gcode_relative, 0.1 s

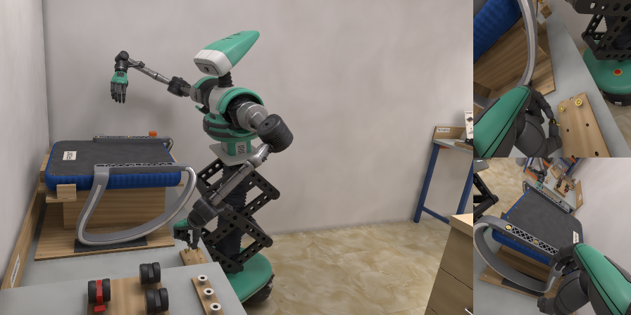R 470 -369 420, -1 0 -100, 16 99 0, 56, tips 15 12 124, 21 82 125, 4 82 125, -13 83 121, -28 84 110. L 308 464 56, 1 -1 -100, -24 97 -2, 3, tips 18 -33 107, 18 -57 108, 7 -43 71, -10 -40 62, -22 -39 56. Base. Camera 612 1533 739, -37 -88 -30, -93 35 10

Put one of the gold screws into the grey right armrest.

T1 G91 G1 X0.0 Y0.0 Z0.0 A0.0 B0.0 C0.0 S56.1
T2 G91 G1 X-0.4 Y-3.5 Z23.1 A0.0 B0.2 C-0.3 S1.1
